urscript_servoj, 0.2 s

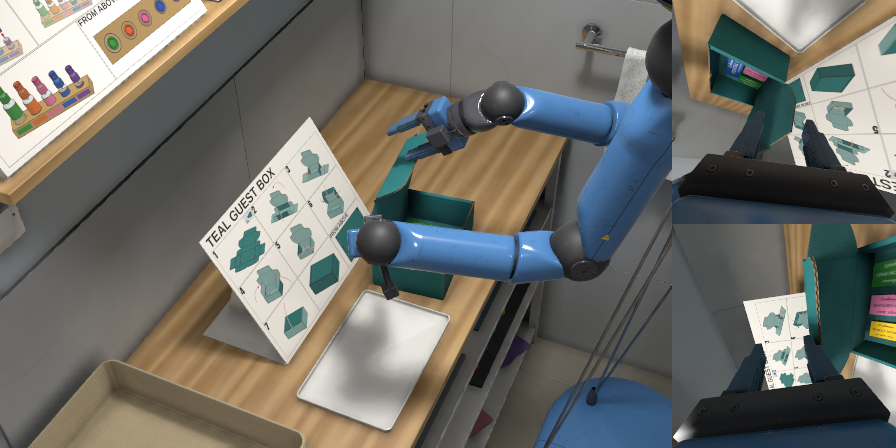R joints -39 8 106 -30 -65 -57, 571 48 288, 83 9 -55, -55 -6 -84, 54. L joints 23 10 89 48 -91 -77, 553 236 192, 38 -64 -67, 86 51 -1, 54. Torso joints 830. Base. Camera 3 1328 1309, 37 -65 -66, -89 -45 -6
servoj([-0.6754, 0.1340, 1.8431, -0.5236, -1.1289, -0.9921]) # right
rq_move(108) # right
servoj([0.3989, 0.1819, 1.5565, 0.8332, -1.5842, -1.3495]) # left
rq_move(109) # left
set_torso([0.830])
set_base([0.000, 0.000, 0.0000])

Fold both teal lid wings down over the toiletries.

servoj([-0.6496, 0.0898, 1.9407, -0.5162, -1.1226, -1.0288]) # right
servoj([0.3977, 0.1785, 1.5630, 0.8324, -1.5846, -1.3474]) # left
set_base([0.000, 0.000, -0.0006])
